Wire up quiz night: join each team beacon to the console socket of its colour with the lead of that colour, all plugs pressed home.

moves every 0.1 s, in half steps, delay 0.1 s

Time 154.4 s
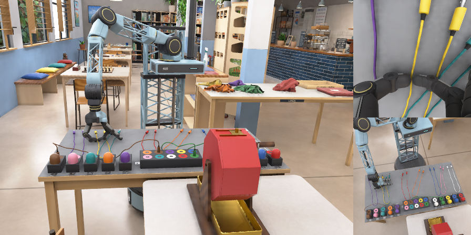C518 R401658605503600496592499540000t500487657i530621660m500509660r470621660e400497678

Rt500503500m500495500
Rt500503501
Rt500501500m500498500
Rt500502499i500503497m500496498r500502498
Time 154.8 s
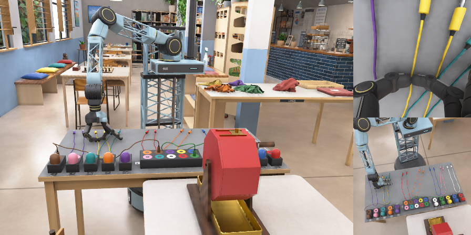C518 R401657605504600496592499540000t500488658i530621660m500508660r470621660e400497678

Rt500504497i500499501m500491495r500499501
Rt500507496i500495504m500488493r500495504
Ri500492506r500492506
Ri500491507r500492506
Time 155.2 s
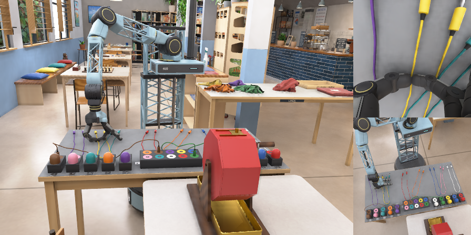C518 R401658605504600496592498540000t500488657i530619662m500507660r470616664e400497678

Rr500492506
Ri500492506r500492505
Ri500491506r500493505
Ri500491506
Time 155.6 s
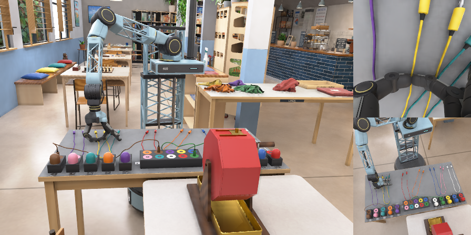C518 R401658605505600496591497540000t500488657i530617664m500507660r470613667e399497678

Rr500492505
R497508500499500504500r500495503
R497504500i500492505r500495503
R497498500r500492505
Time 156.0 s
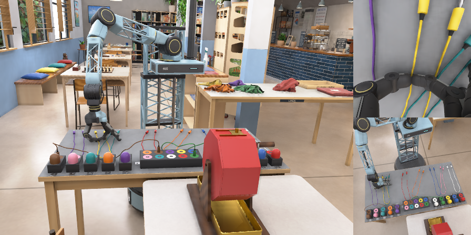C518 R401657606506600497591496540000t500488657i530614665m500507660r470611668e398498679

R500484500i500492505
R500464500i500492505r500492505
R501442498i500492505r500494503
R503424497499504502500i500492505r500496502
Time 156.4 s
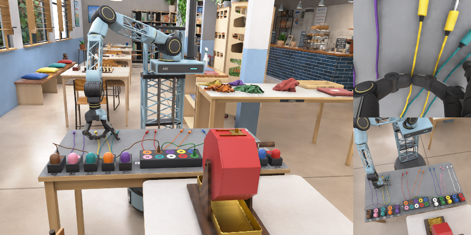C518 R401653606504600496592498540000t500488657i530607670m500507660r470604672e399495679

R507412495500508500500i500492505r500497502
R511404494500512500500i500493503r500496502
R515396489500516500500i500496502r500497501
R516394490500518500500i500498501r500499500
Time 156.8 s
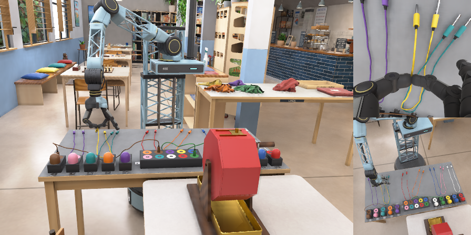C518 R403632604503600495594499533000t500488657i530597676m500507660r470598675e404477685

R515394489500518500500i500498501r500498500
R516396490500516500500r500497501
R513396490501516498500r500497501
R513396490501516498500
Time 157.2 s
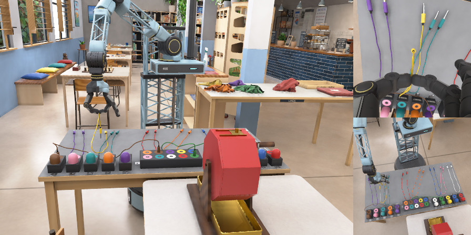C518 R406613602502600494597499523000t500488657i530595676m500507660r470596676e409466689

R515396489500518500500
R518396489500516500500
R516396490500516500500
R513396490500518497500
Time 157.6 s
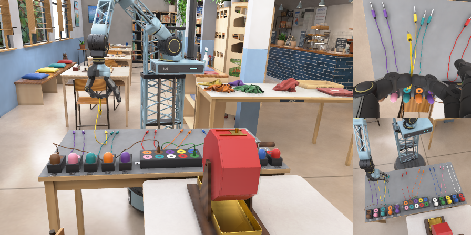C518 R409592600501600494599499511000t500488657i530595676m500507660r470595676e417454694

R513394490500518497500e521462537
R512394492500518500500e518466537
R509396492500518500500e522466532
R509394492500520500500e515470531
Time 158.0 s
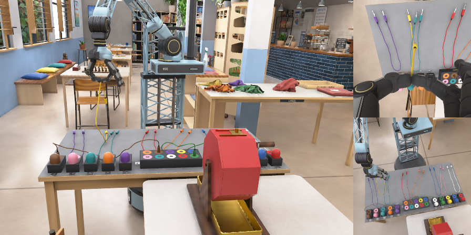C518 R412567598501600493600499496000t500488657i530595676m500507660r470595676e424442703

R508396494500520500500e516472530
R505394494500522500500e512476532
R507394495500522500500e512480529
R507394495500522500500e516480524
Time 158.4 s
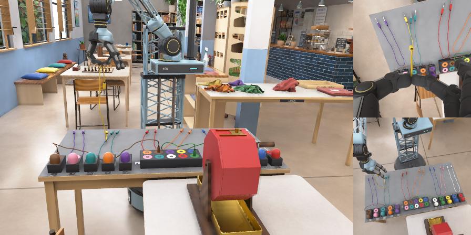C518 R413546597500600493598499481000t500488657i530595676m500507660r470595676e427437710

R505396497500522497500e510484522
R504394495498522499500e513482519
R503396497500522500500e510488516
R505396497500522500500e508490512
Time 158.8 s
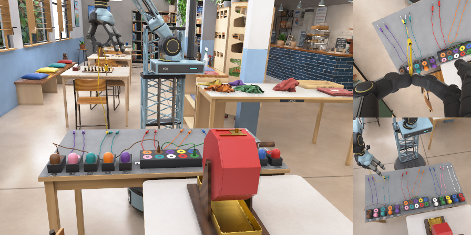C518 R414527596499600492595498468000t500488657i530595676m500507660r470595676e429434713

R505394497500524500500e516488509
R503394497500524500500e524484502
R505394497500522500500e511494499
R505396497500522500500e508496497
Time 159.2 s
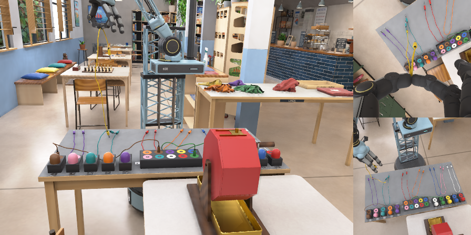C518 R415502596498600492587498451000t500488657i530595676m500507660r470595676e433431716

R501408498500520500500e512494492
R503426497500516500500
R505452497500510500500
R501480498
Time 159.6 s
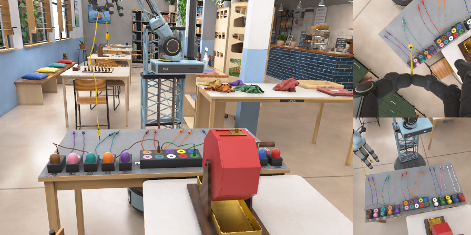C518 R416487595497600491581497442000t500488657i530595676m500507660r470595676e436429715

hold
hold
R500500500
hold
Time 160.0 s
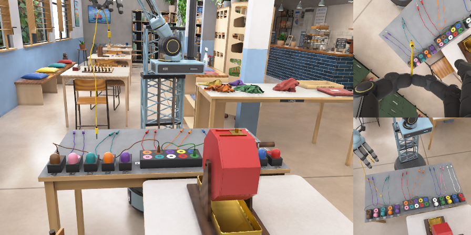C518 R416486595497600492581498441000t500488657i530595676m500507660r470595676e436429714

hold
hold
hold
hold
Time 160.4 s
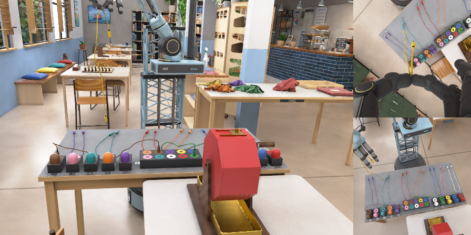C518 R416486595497600492581498441000t500488657i530595676m500507660r470595676e436429714

hold
hold
hold
hold
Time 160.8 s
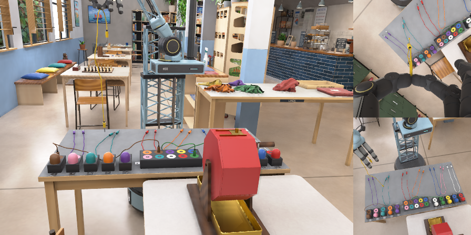C518 R416486595497600492581498441000t500488657i530595676m500507660r470595676e436429714

hold
hold
hold
hold
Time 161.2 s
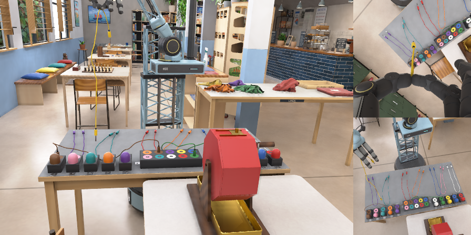C518 R416486595497600492581498441000t500488657i530595676m500507660r470595676e436429714

hold
hold
hold
hold
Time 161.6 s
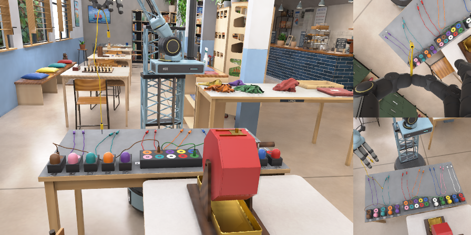C518 R416486595497600492581498441000t500488657i530595676m500507660r470595676e436429714

hold
hold
hold
hold
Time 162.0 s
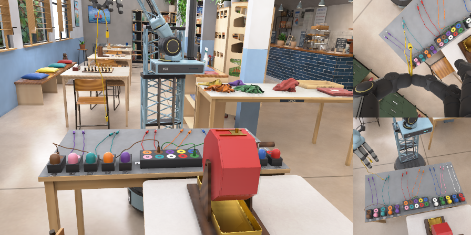C518 R416486595497600492581498441000t500488657i530595676m500507660r470595676e436429714

hold
hold
hold
hold
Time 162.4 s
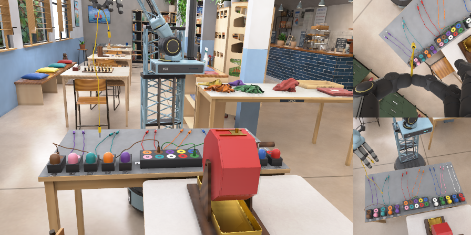C518 R416486595497600492581498441000t500488657i530595676m500507660r470595676e436429714

hold
hold
hold
hold
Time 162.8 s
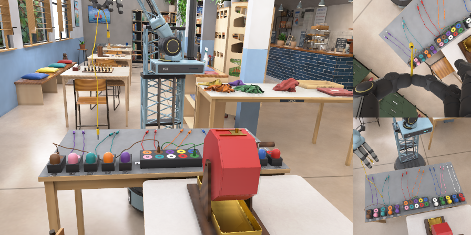C518 R416486595497600492581498441000t500488657i530595676m500507660r470595676e436429714

hold
hold
hold
hold
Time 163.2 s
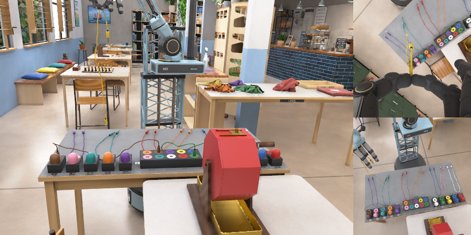C518 R416486595497600492581498441000t500488657i530595676m500507660r470595676e436429714

hold
hold
hold
hold
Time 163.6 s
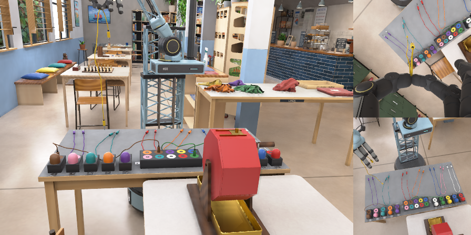C518 R416486595497600492581498441000t500488657i530595676m500507660r470595676e436429714

hold
hold
R513504500497492503500
R524508502493484505500
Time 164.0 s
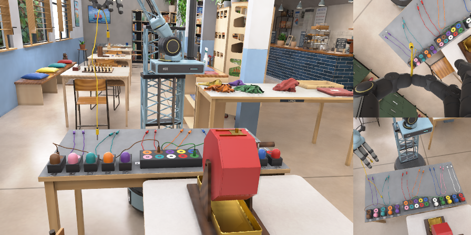C518 R416486595497600492581498441000t500488657i530595676m500507660r470595676e436429714

R539514504491476508500
R546516505488472511500
R550520503485466511500
R553520503485464511500
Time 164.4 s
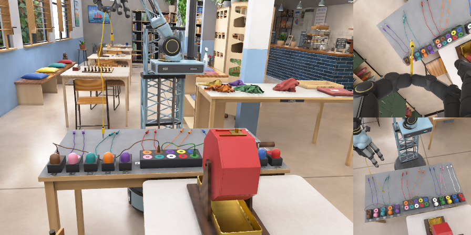C518 R423490595492598484590500457000t500488657i530595676m500507660r470595676e440426720

R554520504485464511500
R554522504485464511500
R554522504484464510500e510486543
R553522506485464508500
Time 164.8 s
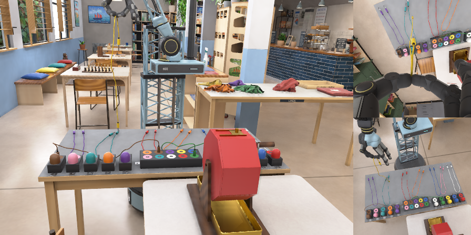C518 R436495595490595470599506484000t500488657i530595676m500507660r470595676e446421731

R553526506487464510500e491498538
R554532504487466510500e470512529
R554542504491474508500e467514517
R547552504496484502500e482508503
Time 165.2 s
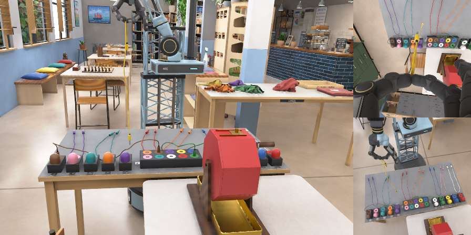C518 R446500596491592461599512504000t500488657i530595676m500507660r470595676e444421737

R544560504500492500500e498502487
R541562504504498498500e503500481
R537560506506500500500
R534560506505500497500
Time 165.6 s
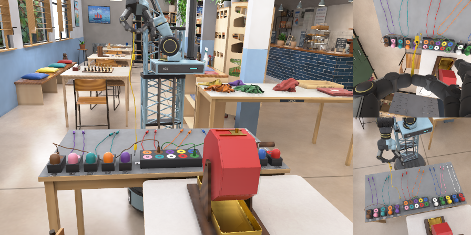C518 R454512597492592461599512509000t500488657i530595676m500507660r470595676e442421735

R537562506505500497500
R536562507504500498500
R536562504506500500500
R537562506506498500500
